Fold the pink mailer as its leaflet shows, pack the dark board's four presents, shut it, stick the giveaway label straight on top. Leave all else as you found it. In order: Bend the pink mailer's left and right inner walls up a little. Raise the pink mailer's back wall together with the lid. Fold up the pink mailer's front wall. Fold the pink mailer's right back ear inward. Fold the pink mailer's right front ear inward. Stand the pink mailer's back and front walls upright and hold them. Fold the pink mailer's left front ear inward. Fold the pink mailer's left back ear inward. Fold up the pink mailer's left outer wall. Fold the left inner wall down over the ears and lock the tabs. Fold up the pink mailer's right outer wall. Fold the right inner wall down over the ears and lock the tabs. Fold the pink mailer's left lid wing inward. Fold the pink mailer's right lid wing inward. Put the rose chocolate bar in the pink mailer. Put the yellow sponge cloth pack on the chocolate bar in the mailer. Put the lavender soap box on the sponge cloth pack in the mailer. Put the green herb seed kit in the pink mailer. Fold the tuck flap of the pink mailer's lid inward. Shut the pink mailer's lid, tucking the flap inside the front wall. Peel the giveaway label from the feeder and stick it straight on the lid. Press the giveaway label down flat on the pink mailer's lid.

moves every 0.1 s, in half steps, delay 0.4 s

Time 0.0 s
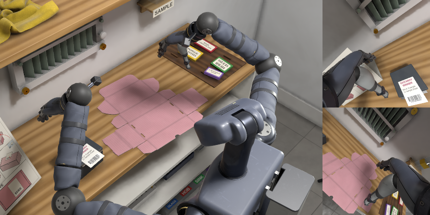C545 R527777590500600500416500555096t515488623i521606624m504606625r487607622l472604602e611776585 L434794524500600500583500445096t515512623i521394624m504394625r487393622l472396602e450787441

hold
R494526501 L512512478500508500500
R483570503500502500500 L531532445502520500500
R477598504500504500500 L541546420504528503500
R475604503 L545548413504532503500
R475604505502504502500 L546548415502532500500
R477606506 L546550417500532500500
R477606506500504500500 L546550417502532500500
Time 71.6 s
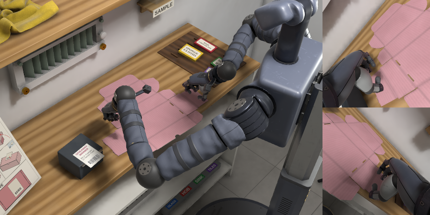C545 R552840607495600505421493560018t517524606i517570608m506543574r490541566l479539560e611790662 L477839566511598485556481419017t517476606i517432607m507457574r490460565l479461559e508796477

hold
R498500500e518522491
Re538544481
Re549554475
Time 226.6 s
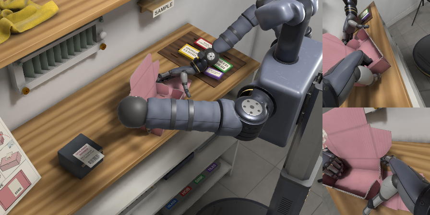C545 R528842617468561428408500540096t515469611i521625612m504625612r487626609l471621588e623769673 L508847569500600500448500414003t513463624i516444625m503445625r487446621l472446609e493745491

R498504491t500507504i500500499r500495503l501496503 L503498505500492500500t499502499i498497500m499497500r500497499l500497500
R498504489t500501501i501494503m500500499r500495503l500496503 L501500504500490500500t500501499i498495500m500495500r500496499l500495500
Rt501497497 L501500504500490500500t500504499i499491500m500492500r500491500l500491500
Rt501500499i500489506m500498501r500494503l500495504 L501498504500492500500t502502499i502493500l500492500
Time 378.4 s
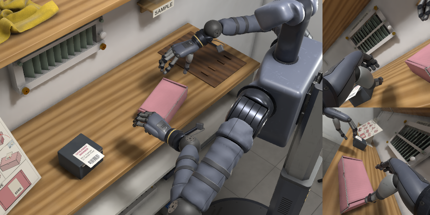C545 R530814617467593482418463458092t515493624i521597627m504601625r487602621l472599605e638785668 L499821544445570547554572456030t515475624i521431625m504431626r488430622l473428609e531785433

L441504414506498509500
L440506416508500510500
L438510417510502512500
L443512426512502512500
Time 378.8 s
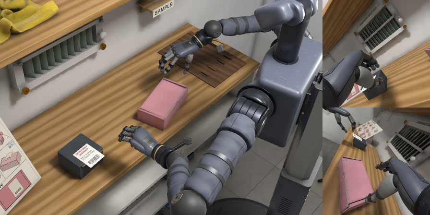C545 R530814617467593482417463458092t515493624i521597627m504601625r487602621l472599605e638785668 L488820528442568545553573457030t515475624i521431625m504431626r488430622l473428609e531768426

L466508455
L490502486504500503500
L500500500
hold
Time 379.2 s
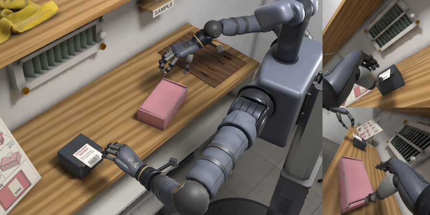C545 R530814617467593482417463458092t515493624i521597627m504601625r487602621l472599605e638785668 L475821511437560550546580462030t515475624i521431625m504431626r488430622l473428609e532755425

hold
hold
R502498498
R505496497
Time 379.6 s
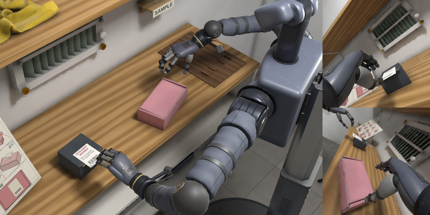C545 R530814617467593482417463458092t515493624i521597627m504601625r487602621l472599605e638785668 L472822507436557552544582464030t515475624i521431625m504431626r487430622l473428609e532755425

R504496499
hold
hold
Ri500506498
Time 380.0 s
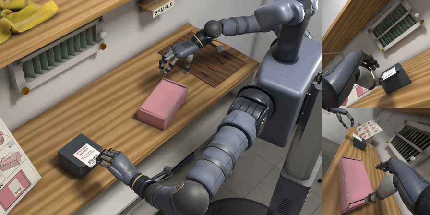C545 R530813617467593482417463458092t515493624i521597627m504601625r487602621l472599605e638785668 L472822507436557552544582464030t515475624i521431625m504431626r487430622l473428609e532755425

Rt510505502i501512496m500502500
Rt540529499i502520492m500513499r500506499l499503498
Rt558559484i504535480m500533492r498517496l496508495
Rt546581463i505537474m500544481r497532486l492516489
Rt505584453i504527479m501531484r496532481l489522482
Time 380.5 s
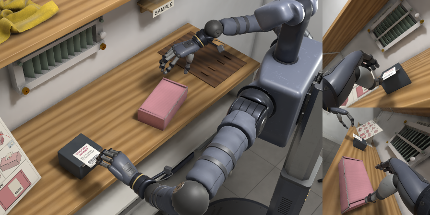C545 R531813617467593482417463458092t515493624i521598627m504601625r487602621l472599605e639784668 L472822507436557552544582464030t515475624i521431625m504431626r487430622l473428609e532755425

Rm501515489r497521485l491519482
Rt483525485m500508492r498509492l495508492
Rt490506498i498496504m500502498r499504495
Rt495491507i492468523m499474515r500485510l499497502
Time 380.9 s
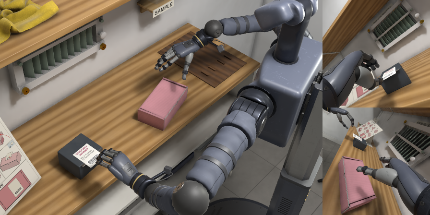C545 R531813617467593482417463458062t578560602i525634607m504641613r485627613l468608600e639784668 L472822507436557552544582464030t515475624i521431625m504431626r487430622l473428609e532755425

Rt490477512i490435529m500420515r503441518l504468516
Rt480463509i493419518m501400477r506406491l512430504
Rt469456497i498437503m502426456r507419458l516426473
Rt473466493i502468496r503459452l510453458
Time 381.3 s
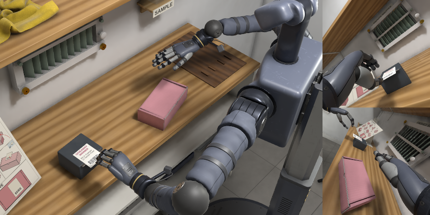C545 R531813617467593482417463458029t560600577i525639603m504650605r483641601l461620589e639784668 L472822507436557552544582464030t515475624i521431625m504431626r487430622l473428609e532755425

Rt483479493i501490497m501495485l506487469
Rt492492498r501499492l503499490
Rt497498498m500500495r500500495l501500495 L500502500
Rt498499499i500497499m500500495 L493518507505498507500
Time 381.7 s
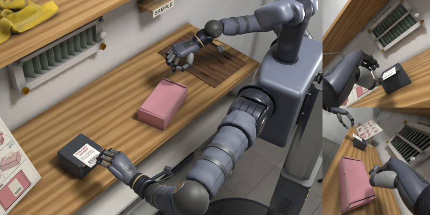C545 R531813617467593482417463458000t534559585i516554626m505545586r489542585l473542583e639784668 L472822507436557552544582464030t515475624i521431625m504431626r487430622l473428609e532755425

Rt499499499 L483540515512498514500
Rr500500499 L476550518515498517500
Ri500499500 L474546520513500517500
L471532525510500512500
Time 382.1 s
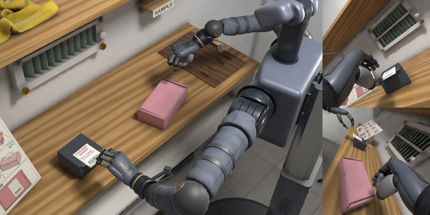C545 R531813617467593482417463458000t522545581i517549624m506544577r490540568l478538562e639784668 L472822507436557552544582464030t515475624i521431625m504431626r487430622l473428609e532755425

Ri500501501 L466516530e492548523
L469504527
L476500518
L488500510
